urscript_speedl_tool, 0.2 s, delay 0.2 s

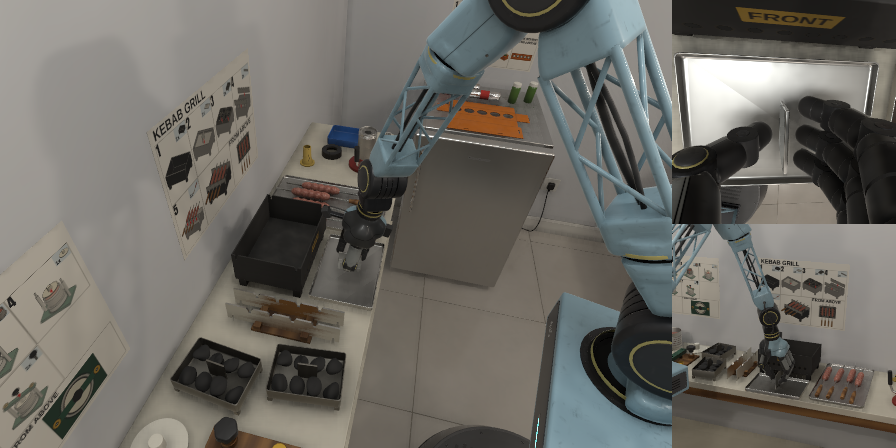R 69 753 723, -17 98 13, 23 -9 97, 23, tips 0 -24 176, 30 22 178, 0 22 178, -30 22 178. Base. Camera 1658, 3 66 75, 100 -4 0

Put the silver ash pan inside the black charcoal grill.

speedl(in_tool([0.000, 0.000, 0.000, 0.00, 0.00, 0.00]), a=5)
rq_move(242)
set_thumb([0.000, 0.010, 0.000])
set_index([0.000, -0.014, 0.000])
set_middle([0.000, -0.014, 0.000])
set_ring([0.000, -0.014, 0.000])
set_base([0.000, 0.000, 0.00])
